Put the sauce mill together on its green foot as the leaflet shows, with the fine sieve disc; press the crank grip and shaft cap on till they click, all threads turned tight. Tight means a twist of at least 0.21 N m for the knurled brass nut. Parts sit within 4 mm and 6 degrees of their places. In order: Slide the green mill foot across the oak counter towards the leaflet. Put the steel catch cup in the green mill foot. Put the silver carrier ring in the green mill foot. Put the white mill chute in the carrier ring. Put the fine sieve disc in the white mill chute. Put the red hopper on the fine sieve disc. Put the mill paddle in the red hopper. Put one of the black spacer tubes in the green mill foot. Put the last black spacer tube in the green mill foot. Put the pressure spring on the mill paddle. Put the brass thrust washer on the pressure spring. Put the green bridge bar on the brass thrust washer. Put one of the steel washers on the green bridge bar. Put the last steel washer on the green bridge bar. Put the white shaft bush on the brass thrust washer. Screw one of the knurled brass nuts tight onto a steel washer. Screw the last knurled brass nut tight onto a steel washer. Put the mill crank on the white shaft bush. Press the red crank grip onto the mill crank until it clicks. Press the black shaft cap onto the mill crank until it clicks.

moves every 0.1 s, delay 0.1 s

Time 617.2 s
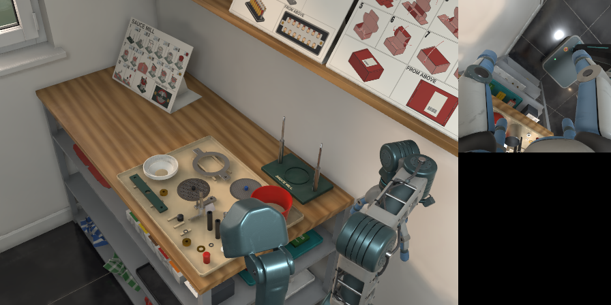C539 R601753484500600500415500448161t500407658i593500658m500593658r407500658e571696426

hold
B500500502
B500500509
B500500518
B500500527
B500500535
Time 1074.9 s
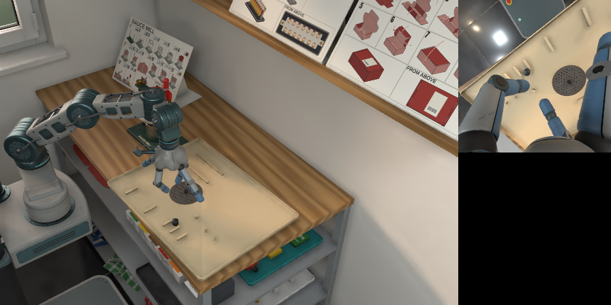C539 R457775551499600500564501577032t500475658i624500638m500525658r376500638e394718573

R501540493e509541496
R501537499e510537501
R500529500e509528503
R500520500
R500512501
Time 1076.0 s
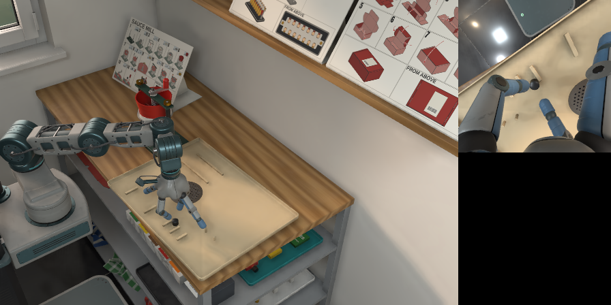C539 R457797547500600500562500579032t500475658i624500638m500525658r376500638e398741571

R500516500e502516501
R501522500e500521500
R500522500e500521500
R500517500e500516500
hold
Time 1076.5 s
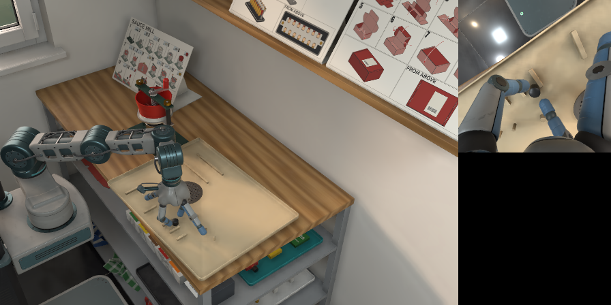C539 R457806546500600500562500579032t500475658i624500638m500525658r376500638e399749571

R500502500
hold
hold
hold
Rt500506500m500495500
hold
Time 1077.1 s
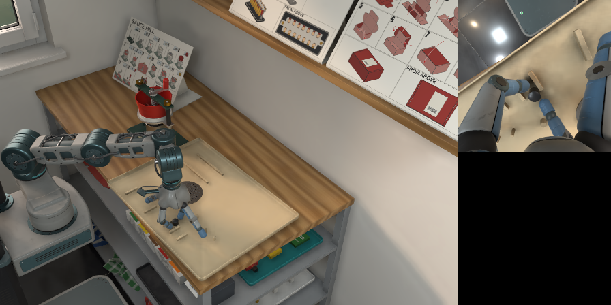C539 R457808547500600500562500579032t500475658i624500638m500525658r376500638e399752571

Rt500506500m500495500
Rt500506500m500495500
Rt500506500m500495500
Rt500502499m500498499
Rt500505497i499500501m500492496r501500501
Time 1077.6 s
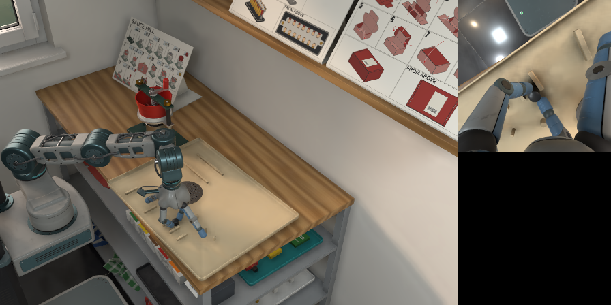C539 R457808547500600500562500579019t500483659i624500638m500520658r376500638e399751571

Rt500509494i496500504m500485491r504500504
Rt500512493i493500506m500480489r507500506
Ri493500506m500481490r507500506
Ri493500506r507500506
Rt500511495i493500505r507500505
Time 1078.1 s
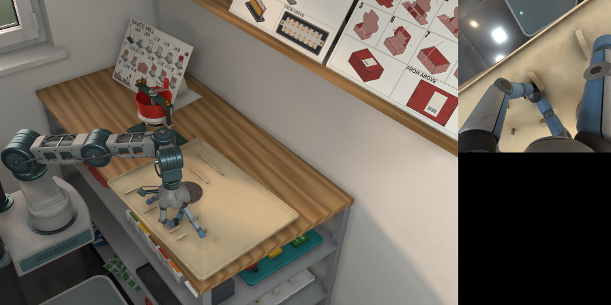C539 R457808547500600500562500579016t500484657i618500643m500519657r382500643e399752571

Ri493500505r507500505
hold
Ri493500504r507500504
R500498500
R500491500i494500504r506500504e500491500
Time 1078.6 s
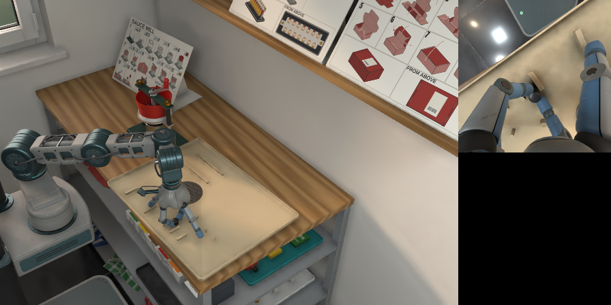C539 R457808547500600500562500579016t500484657i610500650m500519657r390500650e399752571

R500483500i494500503r506500503e500483500
R500478500e500478500
R500479500e500479500
R500483500i497500502r503500501e500482500
R500491500i496500502r504500502
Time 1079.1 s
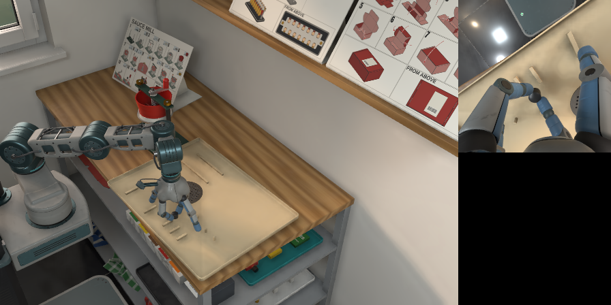C539 R457799547500600500562500579016t500484657i601500654m500519657r399500654e399743571

hold
Ri499500500
Ri499500500
R500500500
hold
R500496500
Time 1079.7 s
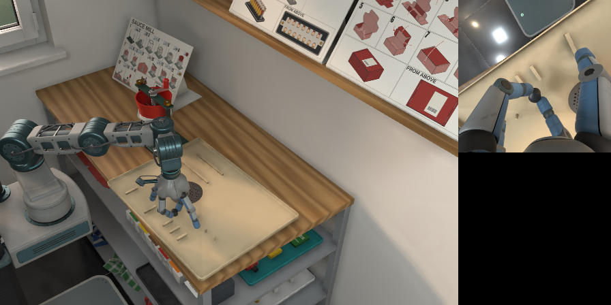C539 R457797547500600500562500579016t500484657i597500656m500519657r403500656e399741571

R500491500
R500484500
R500477502500499500500
R497472514500495500500
R493469530500490500500
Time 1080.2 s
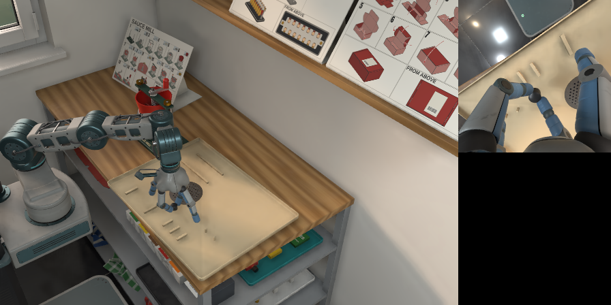C539 R457789547500600500561500579016t500484657i597500656m500519657r403500656e398734571

R489472544500485500500
R488477549500483501500
R488480550500483501500
R489481550500483501500
R488481550500483500500
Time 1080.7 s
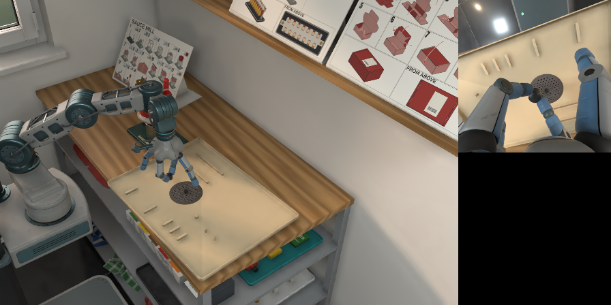C539 R451776571500600500537500593016t500484657i597500656m500519657r403500656e389721580

R488481550500483500500
R488481551501483500500
R488481551501484501500
R489481550500484501500
R489481550500483500500
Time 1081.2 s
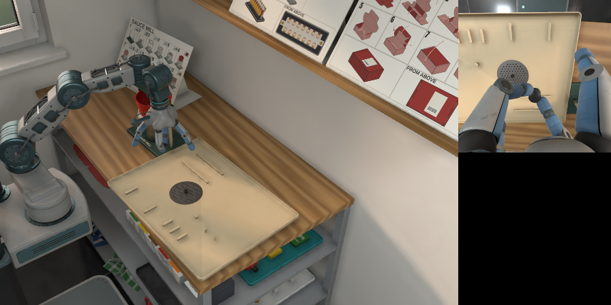C539 R445766598499600499506501600016t500484657i597500656m500519657r403500656e380711591

R488481550501483500500
R488481550501483500500
R489481550501483500500
R489481551501483500500
R488480551501483500500
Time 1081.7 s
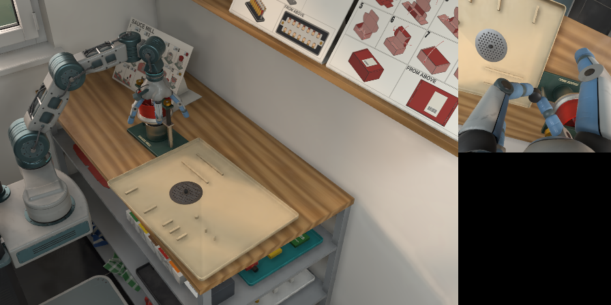C539 R439757625500600499475501597016t500484657i597500656m500519657r403500656e375700601

R489480550501483500500
R492483540501486500500
R495487527501491500500
R497489520501493501500
R497490520501494501500e516494494
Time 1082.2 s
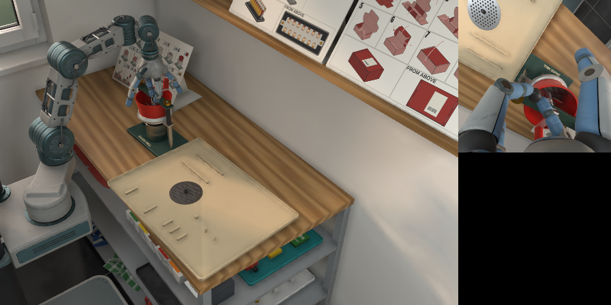C539 R434749645500600499452501588016t500484657i597500656m500519657r403500656e376692604

R498490521501494500500e522493489
R499489520501494500500e529495485
R497488519501494501500e532499487
R497487519500494501500e524503498
R497486520500494500500e513505510
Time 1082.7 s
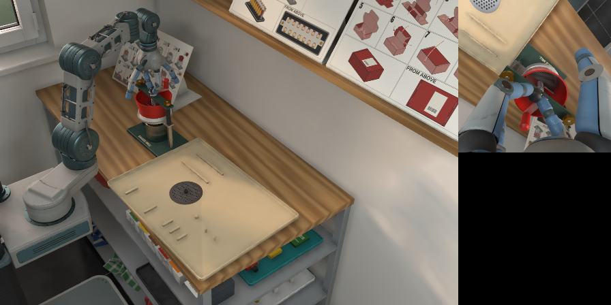C539 R431747655500600499442500582016t500484657i597500656m500519657r403500656e388689598

R497488521500494500500
R496498520501494500500
R497504517501494500500
R498508511
R499510505
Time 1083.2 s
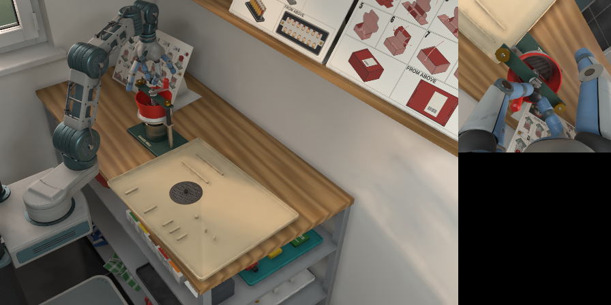C539 R429744665500600499434500575016t500484657i597500656m500519657r403500656e393692604

R500508500
hold
R501500500500500500500
R500500500
hold
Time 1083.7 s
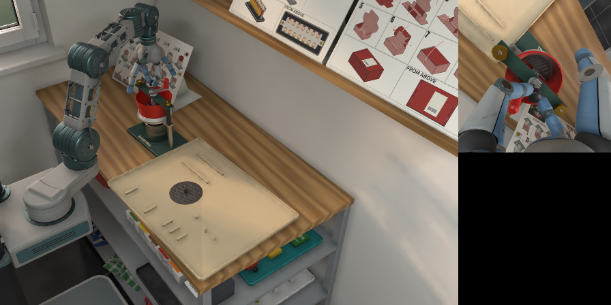C539 R429747665500600500433500575016t500484657i597500656m500519657r403500656e392692604

R501501499
R501504499
R502506501e501502503
R501506500501500499500e492502508
R500507499
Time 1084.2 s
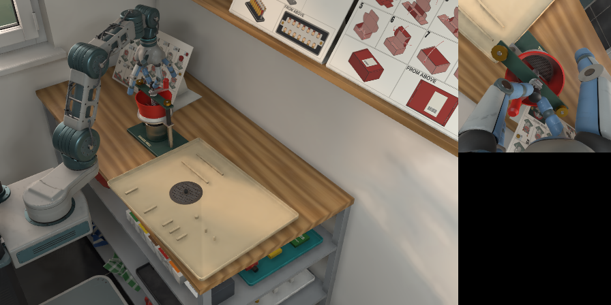C539 R430749665500600500433500575016t500484657i597500656m500519657r403500656e393692604

R498507499e483502510
R501506498e509512515
R499505500e485504512
R500505499e486502509
Re494502505
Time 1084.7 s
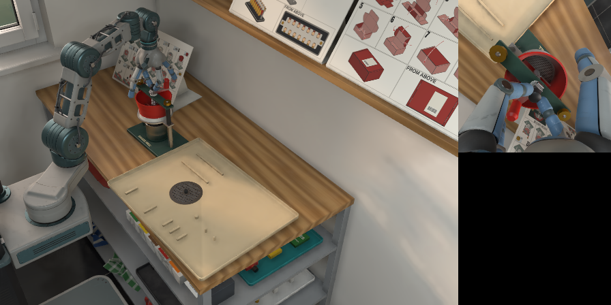C539 R430751665500600500433500575016t500484657i597500656m500519657r403500656e385694608

Re499500501
Re500501500
Re500501500
Re500500500
Re500499501
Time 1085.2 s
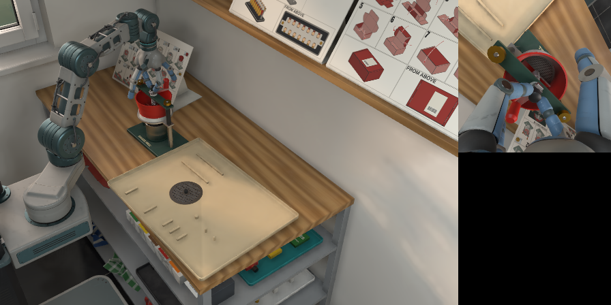C539 R430752665501600500433500575016t500484657i597500656m500519657r403500656e383694610

Re501500501
Re500500500
Re500500500
Re500500500
hold
hold
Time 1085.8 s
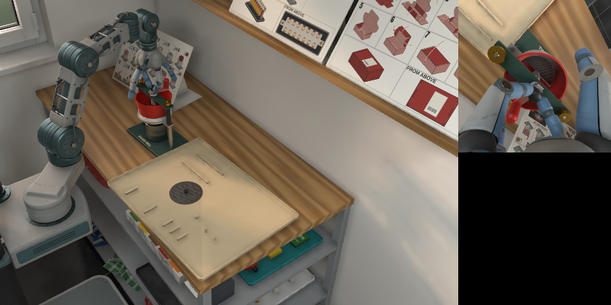C539 R430752665501600500433500575016t500484657i597500656m500519657r403500656e383694610

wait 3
R500502500t500516492i502500499m500473484r498500499
R500504500t500519489i501500500m500469480r499500499
R500504500m500468479
R500505500
R500507500t500519489i499500500r501500500
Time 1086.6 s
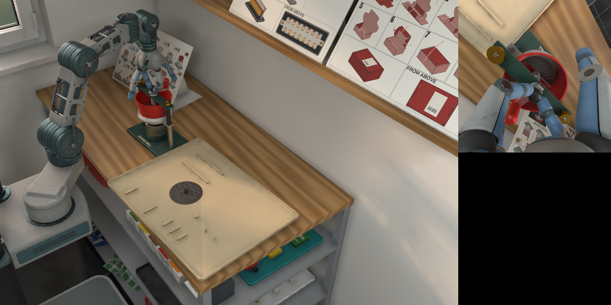C539 R430753665501600501433500575015t500484657i598500656m500518657r402500655e383694609

R500509500
R500510500
R501510500
Rt500520489m500470481
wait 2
R501505501
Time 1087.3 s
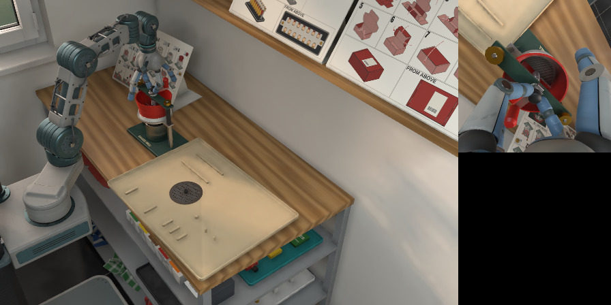C539 R430754665501600501433500574014t500484656i597500656m500518656r403500655e383694609

R501501501
R501499501
R500498500
R499496500
R499495500
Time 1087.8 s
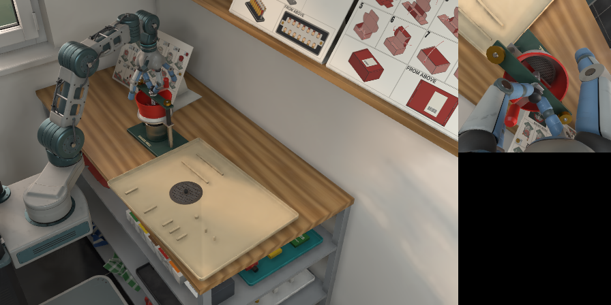C539 R430753665501600500433500575015t500484656i597500656m500518657r403500655e383694609

hold
hold
R500498499t500516491m500476486
R500499499t500505497m500491496
Rt500499500m500501500
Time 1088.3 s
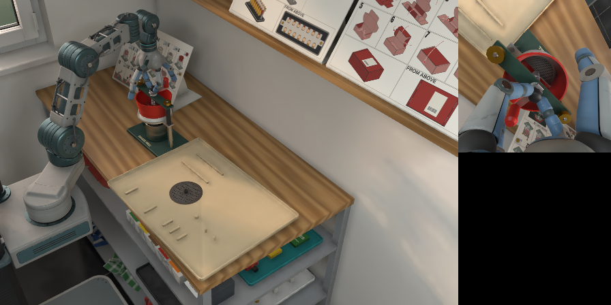C539 R430753665501600500433500575015t500484657i597500656m500518657r403500655e383694609

R500499500t500497500m500503500
Rt500495500m500505500
Rt500493500i512500493m500506500r487500493
Ri518500490m500504500r484500491
Rm500502500r479500488
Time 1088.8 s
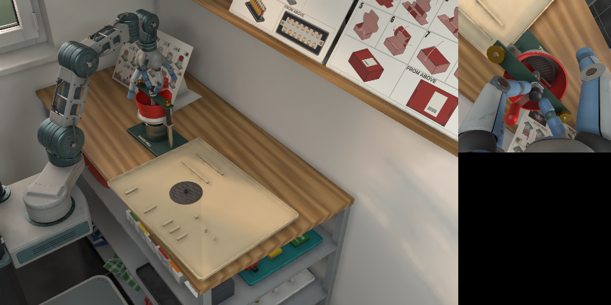C539 R430752665501600500433500575028t500477657i602500653m500524657r398500653e383694609

Ri517500489
Ri511500491r490500493
R500498501t500491500i508500493m500509500r493500494
R500493501i504500496e511497496
R501489501t500492500m500508500e518495490
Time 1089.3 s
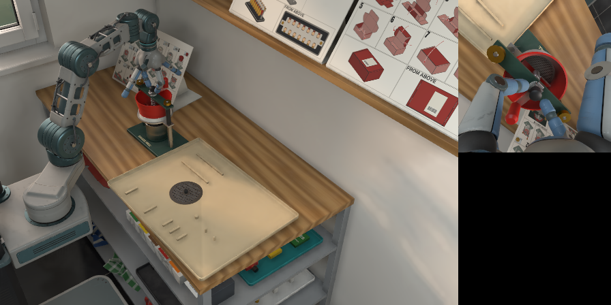C539 R429752665501600500433500575039t500471657i622500640m500529657r379500641e383694609

R502488500e521496488
R500485498i501500499r499500499e519498489
R498477496e512499493
R497469492
R491462485
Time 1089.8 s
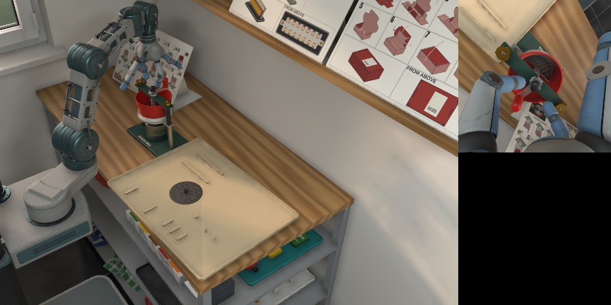C539 R430743664501600500433501575050t500465657i624500639m500534657r376500639e392692604

R485458478
R485458475
R487465478
R491481485
R495495491
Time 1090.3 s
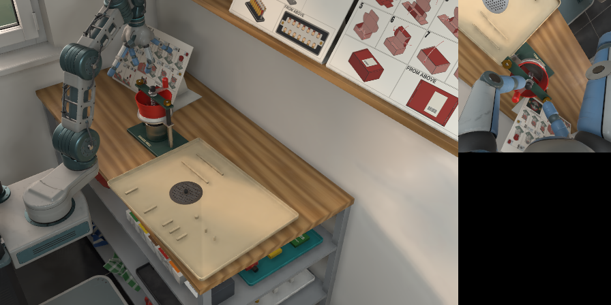C539 R423723654501600501433500575050t500465657i624500638m500534657r376500638e389690598

R498501496
hold
R500500500
hold
hold
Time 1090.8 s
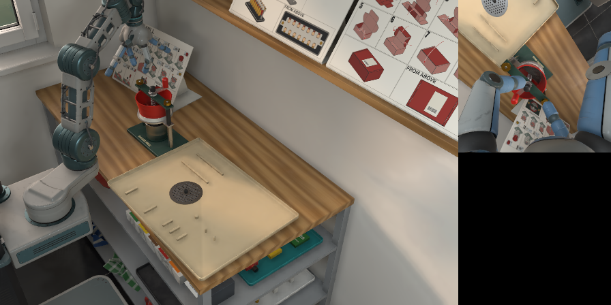C539 R422723652501600500433500575050t500465657i624500638m500534657r376500638e387689596

hold
hold
hold
hold
hold
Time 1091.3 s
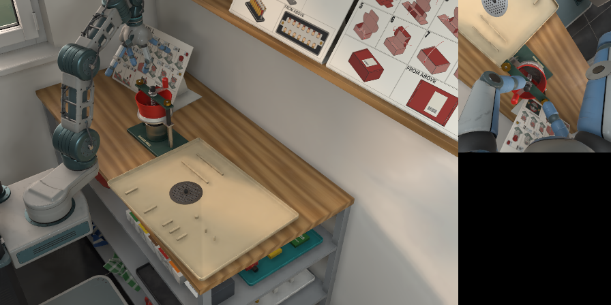C539 R422723652501600500433500575050t500465657i624500638m500534657r376500638e387689597

done
